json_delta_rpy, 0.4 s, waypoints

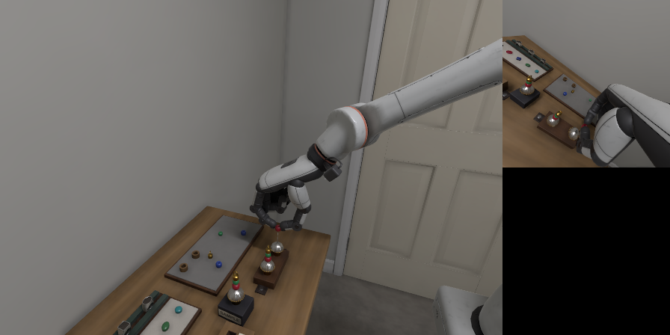R 548 -49 93, 0 0 -100, 100 -1 0, 0, tips 25 51 155, 26 80 157, 9 62 95, -14 59 85, -31 57 77. Camera 391 516 497, 34 -85 -39, -93 -38 1

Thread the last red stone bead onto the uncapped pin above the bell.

{"arm": {"position": {"x": -0.2, "y": -0.1, "z": -6.9}, "thumb": {"thumb_x": 0.0, "thumb_y": 3.1, "thumb_z": -1.2}, "index": {"index_x": 0.4, "index_y": -3.0, "index_z": -1.7}, "middle": {"middle_x": 0.0, "middle_y": 0.1, "middle_z": 1.9}, "ring": {"ring_x": 0.0, "ring_y": 0.0, "ring_z": 0.9}, "little": {"little_x": 1.0, "little_y": 0.0, "little_z": 0.9}}}
